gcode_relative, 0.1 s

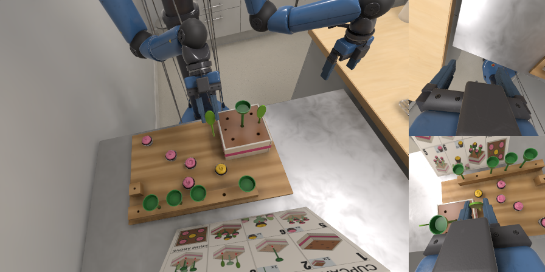R 517 35 227, 67 0 -74, 0 -100 0, 29. L 376 512 147, 0 0 -100, 21 -98 0, 94. Base. Camera 860 35 697, -52 -5 -86, 15 98 -15

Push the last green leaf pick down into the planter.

T1 G91 G1 X-7.7 Y12.4 Z-2.9 A0.0 B0.0 C0.0 S26.7
